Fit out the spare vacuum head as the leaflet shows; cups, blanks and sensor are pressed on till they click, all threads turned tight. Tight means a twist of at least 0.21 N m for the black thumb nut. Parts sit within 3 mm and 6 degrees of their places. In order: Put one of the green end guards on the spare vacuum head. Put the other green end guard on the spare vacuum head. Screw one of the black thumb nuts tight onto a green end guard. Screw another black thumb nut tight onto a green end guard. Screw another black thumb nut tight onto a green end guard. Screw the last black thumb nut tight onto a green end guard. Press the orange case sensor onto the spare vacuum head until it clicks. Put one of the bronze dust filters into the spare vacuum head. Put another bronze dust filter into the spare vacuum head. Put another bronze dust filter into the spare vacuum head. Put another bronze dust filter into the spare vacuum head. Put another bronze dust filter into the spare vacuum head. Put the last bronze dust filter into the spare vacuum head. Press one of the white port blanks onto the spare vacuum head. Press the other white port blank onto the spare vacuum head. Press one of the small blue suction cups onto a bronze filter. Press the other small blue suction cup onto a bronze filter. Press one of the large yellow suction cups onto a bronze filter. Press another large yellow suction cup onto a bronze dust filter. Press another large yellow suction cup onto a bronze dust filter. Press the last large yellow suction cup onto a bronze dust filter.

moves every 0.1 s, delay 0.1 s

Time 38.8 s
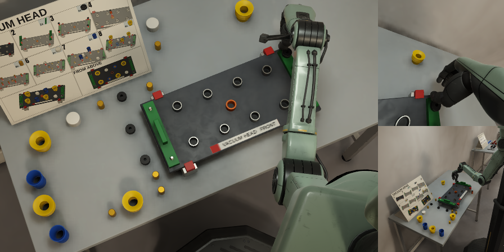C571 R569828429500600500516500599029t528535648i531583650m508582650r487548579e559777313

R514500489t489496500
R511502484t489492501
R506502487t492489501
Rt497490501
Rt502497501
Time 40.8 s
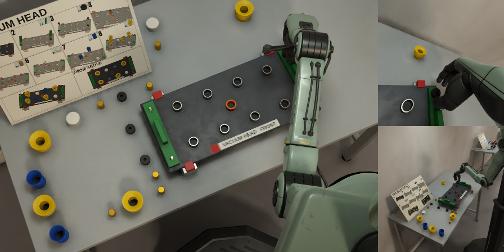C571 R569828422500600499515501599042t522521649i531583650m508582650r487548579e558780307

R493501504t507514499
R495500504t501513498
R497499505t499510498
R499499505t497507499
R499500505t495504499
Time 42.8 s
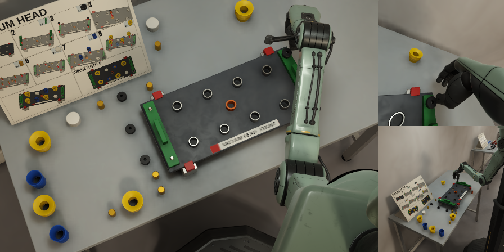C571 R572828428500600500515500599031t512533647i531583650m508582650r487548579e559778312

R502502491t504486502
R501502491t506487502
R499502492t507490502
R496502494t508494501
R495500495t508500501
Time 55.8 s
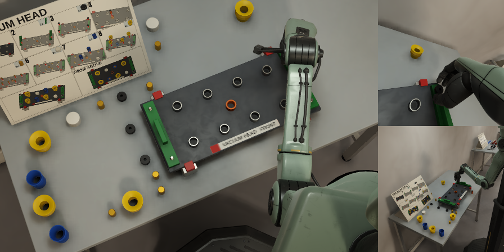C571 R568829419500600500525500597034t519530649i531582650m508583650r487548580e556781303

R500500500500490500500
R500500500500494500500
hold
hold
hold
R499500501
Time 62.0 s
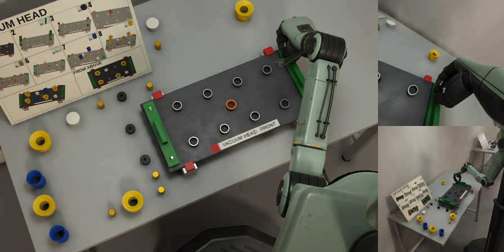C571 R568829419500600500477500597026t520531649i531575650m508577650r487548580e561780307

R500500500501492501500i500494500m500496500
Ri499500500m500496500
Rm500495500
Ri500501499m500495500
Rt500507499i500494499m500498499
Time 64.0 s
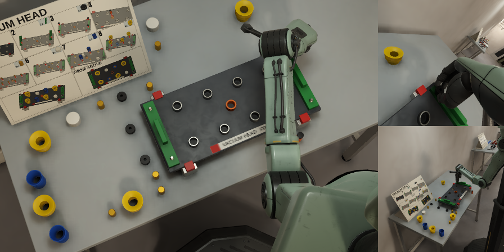C571 R568829419500600501572500569015t509536647i532567649m507573650r487552567e552780309

R501499499500503500500t523531489i496487495
hold
Rt515524493i497490496m500486494
R502500499t506508499i499496499m500495498
Rt500499500i500500499m499500500
R501501499i500501500m500501500
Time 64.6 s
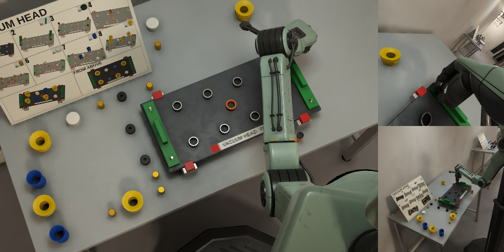C571 R568829419500600501574499568016t507535647i532567649m507574650r487552567e552780309

Rt502499500i500502500
Rm500501500
R501500499t502497500i499503500m500503500
R500499499t505494501i499509500m500506500r500498503
R499497499499499500500t509490502i499516500m501509500r500497507
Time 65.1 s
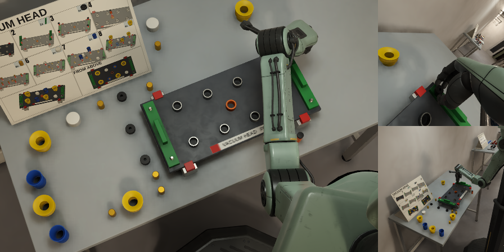C571 R568829419500600501574499567025t510531647i532573649m507578650r487552568e552779309

R496488498500496500500t508491501i499516500m501510499r500497508
R490478496500493500500t505496501i499509501m501507500r500499507
R477476489500489500500t502500500r500500505
R463480483500486500500t502501500
R455487478500485500500r500500502
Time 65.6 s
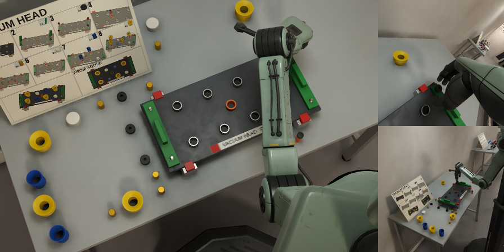C571 R559819414500600501563499578044t518524648i531588650m508587650r487549578e550781304

R451492477499484501500
R451497477499483501500
R451500477499483501500
R450501476499483501500
R450500476500483501500
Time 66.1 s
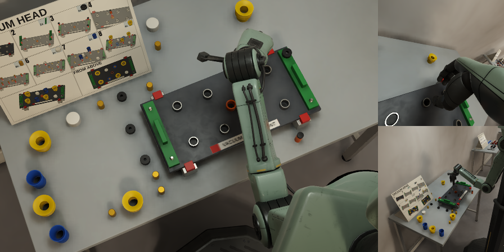C571 R531817402500600501535499593044t519525648i531588650m508588650r487549579e547784292

R450501476500483501500
R450501476499483500500
R450500476499483501500
R450500476499483501500
R450501476500483501500
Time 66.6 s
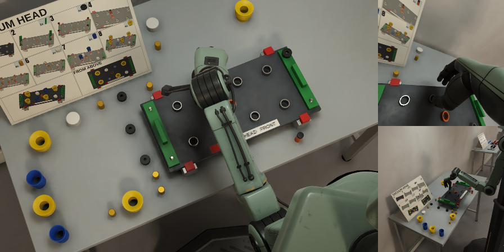C571 R504817389501600500504500600044t519525648i531588650m508588650r487549579e546785286

R450501476500483501500
R450502476499483501500
R450503476499483501500
R451506477499483501500
R451510477499483501500
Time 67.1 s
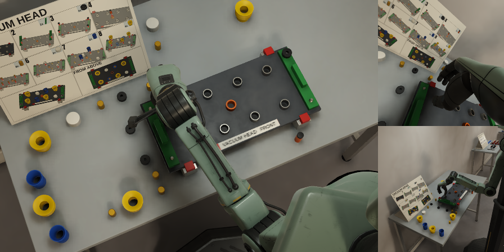C571 R477818376501600500473500596044t519525648i531588650m508588650r487549579e542785285

R454518478500483501500
R460526481500483501500
R475534488499484501500
R490538495499486502500
R498533499500491502500
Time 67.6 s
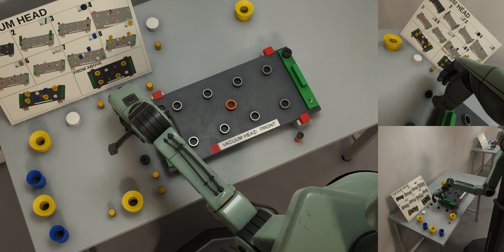C571 R459833368501600500445501584044t519525648i531588650m508588650r487549579e540785285

R501523500500494501500
R500512500
hold
hold
hold
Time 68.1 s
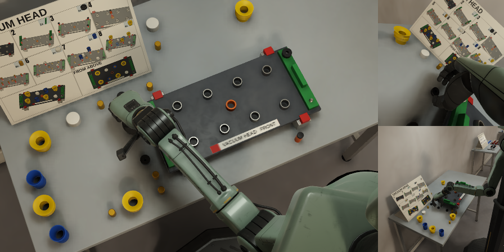C571 R459840368500600500441500581044t519525648i531588650m508588650r487549579e541785285

R501504500t500501501i500497500m500498500
R500509500t500504501i500494500m500494500
R500512499t500505500i500494500
R500511500t500506500i500494500m500494500
R500509500t500506500i500494500m500494500
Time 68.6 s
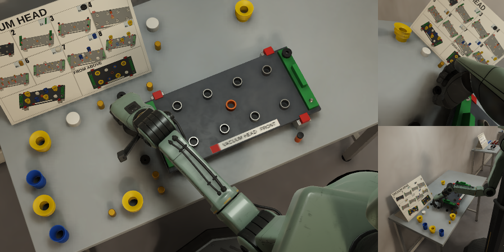C571 R459844368500600500441500581033t520529649i531581650m508581650r487549579e541785285

R500506500i500494500m500494500
Rt500505500i500494500m500494500
Rt500506500i500494500m500494500
Rt500506500i500493500m500494500
Rt500504499i500497499m500498499
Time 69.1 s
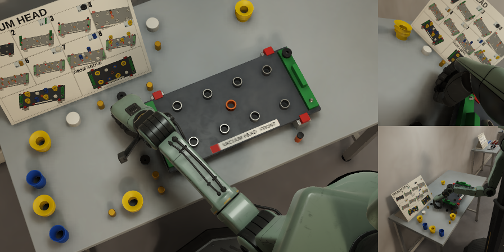C571 R459845368500600500441500581021t520534650i531573651m508573651r487549579e541785285

Rt501510497i499496498m500497498r500500498
Rt501515495i499495497m499495497r500500496
Rt501515496i499494498
Rt501515496i499492498m499493497r500500497
Rr500500497
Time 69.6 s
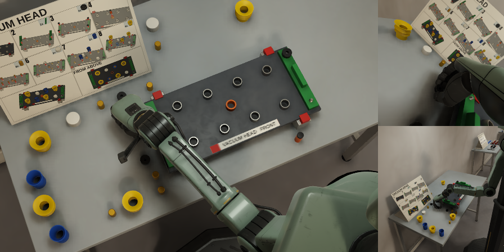C571 R459846368500600500441500581019t520536649i531573650m508573650r487549575e541785285

Rr500500497
R500499500r500501497
R500489500r500501497
R500475500
R501462500500501500500r500501497
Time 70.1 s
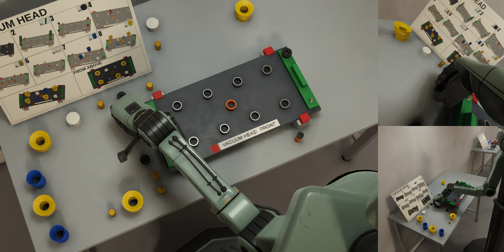C571 R459840368500600500441500581019t519535649i531573650m508573650r487550571e541785285

R505455501500503500500
R518456503500505500500
R532463505500507500500r500501499
R543473506500508500500
R550482507499508499500
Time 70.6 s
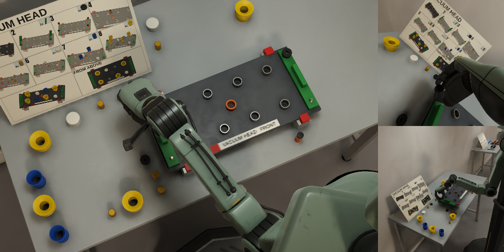C571 R472819370499600501449499586019t519535649i531573650m508573650r487551568e545786282

R553489507499508499500
R554493508500508499500
R554496508500508499500
R554498507500508499500
R554500507500508499500
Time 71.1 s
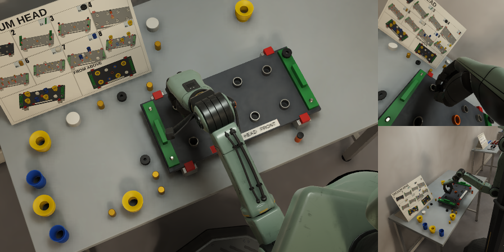C571 R501815374499600500463499593019t519535649i531573650m508573650r487552568e552786273

R554500508500508499500
R555500508500509499500
R555501508500509499500
R554501508500508498500
R554501507500508498500
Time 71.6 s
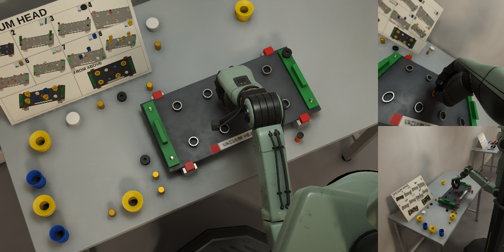C571 R531815377499600501477499597019t519535649i531573650m508573650r487552568e554786268

R554501507500508499500
R555501508500509499500
R555501508500509499500
R554501507499508499500
R554504507499508499500
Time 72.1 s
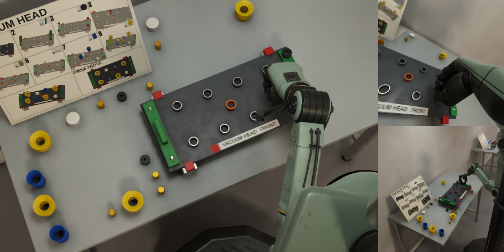C571 R560816381498600500492500600019t519535649i531573650m508573650r487552568e553786271

R553508508500508498500i498491497
R547513507500508498500
R538517505500507499500
R523519503500505499500
R511517502501503499500
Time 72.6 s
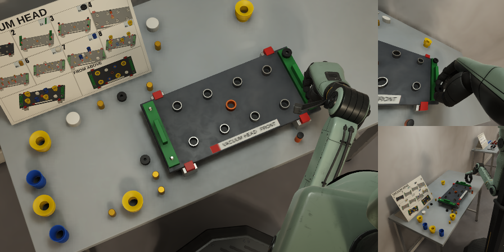C571 R582823384499600500505500600019t519535649i531573650m508573650r487552568e555786276

R503510501
R500503499500501499500
hold
R500500500
hold
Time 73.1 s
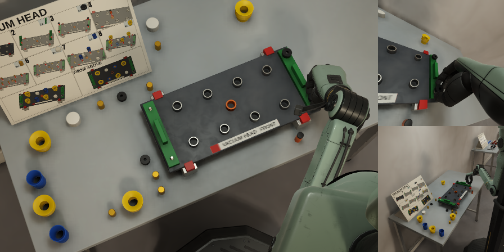C571 R583825384500600500507500600019t519535649i531573650m508573650r487552568e554786275

R500502500
R500504500
R500506500
R500506500
R500504500
R500503500500502500500
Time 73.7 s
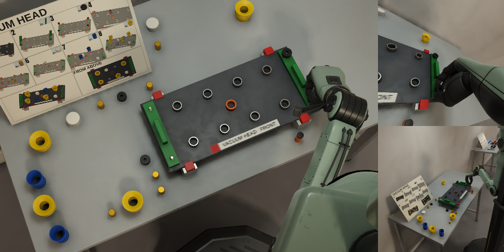C571 R583828384500600500507500600019t519535649i531573650m508573650r487552568e554786275

R500502500500512500500
R500502500500522500500
R500501500500526500500
R500501500500528500500t503514497m500494498
R500502500500529499500
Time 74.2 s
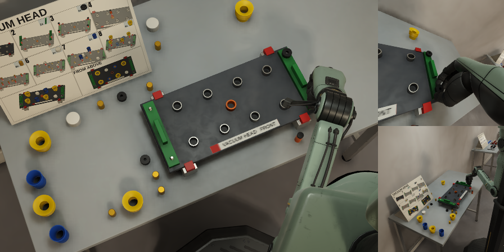C571 R583828384499600501538500592018t519535649i531573650m508573650r487552568e553786273

R500501500500529499500
R500501500500522500500
R500501500500511500500
hold
hold
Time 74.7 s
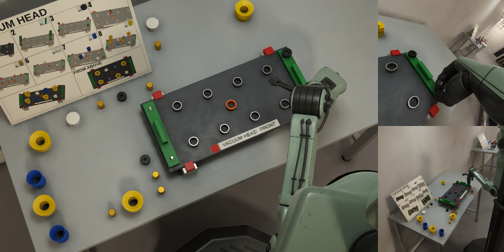C571 R583828384500600501569499572019t519535649i531573650m508573650r487552568e553786275

R500500500t502511497i499494498m500495498
R501499501499500500500t501504499i500498499m500498499
R505499505t500499500i500501500m500501500
R508499510
R506499513i500502500m500502500
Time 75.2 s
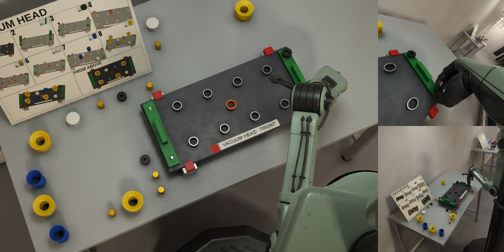C571 R584828385500600500569500572027t519527650i531573650m508573650r487552568e554786277

R502500515t501505499i500502500m500502500
R500500517t502508498i500504500m500504500
R502500517t503509498i500508500m500507500r500499503
R509500513t502512498i500508500m500507500r500498507
R515500506t500512498i500505500r500497508
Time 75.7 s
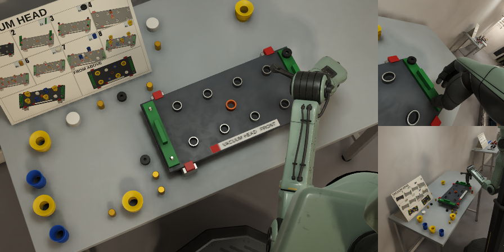C571 R585828393500600500570500572039t523523649i531581650m508581650r487550571e555786284

R516499499t497511498r500498507
R513499493t494506498r500499505
R510500490t491502499
R507501488500499500500t492497500
R503501487t493493501r500500501
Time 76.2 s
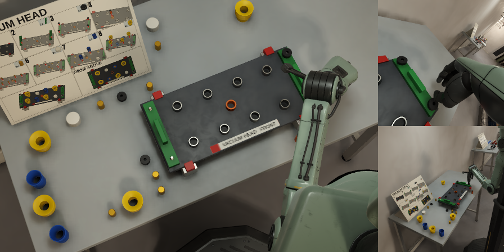C571 R591827390500600500569500572025t520539646i531583650m508582650r487548579e555786282

R499501487t495490502
R493502490t497489503
R488502494t500488503
R487501500t503488503
R488501505t506490502
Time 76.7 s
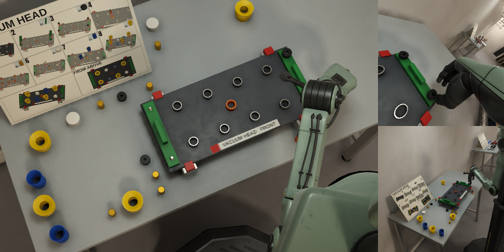C571 R589828386500600500569500572036t510528648i531583650m508582650r487548580e554786278

R489501509t510494501
R490500511t512500501
R495499514t512506500
R501499515t508510500
R508499511t505512499
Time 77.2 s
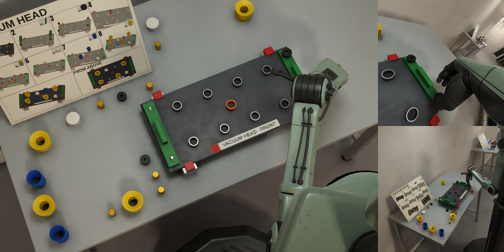C571 R585828391500600500569500572044t523519650i531583650m508582650r487548580e555786283

R513499506t501512499
R514500500t498510498
R512500494t495507499
R510500490t493504499
R508500488t490499500
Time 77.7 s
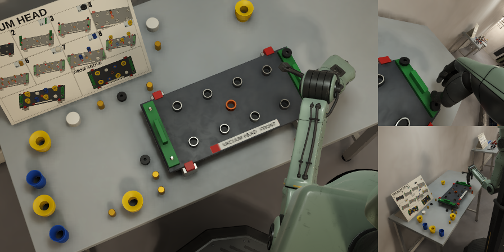C571 R591828391500600501569500572026t528537647i531583650m508582650r487548580e555786283

R504501486t489494501
R499502486t490490502
R492502489t493487502
R488501494t496486502
R487501500t501486502
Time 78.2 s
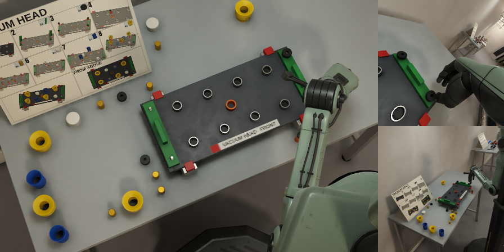C571 R590828386500600500569500572032t513532647i531583650m508582650r487548580e554786278

R488501505t504490502
R490501508t508494502
R491500511t510500501
R495500513t511505500
R500499515t510509500
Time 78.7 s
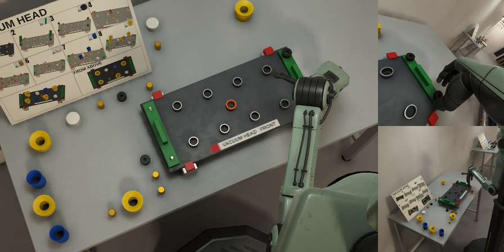C571 R585828389500600500569500572048t517516650i531583650m508582650r487548580e554786281

R507499512t507513499
R513499507t503514499
R514499500t499514498
R513500494t495511498
R511500490
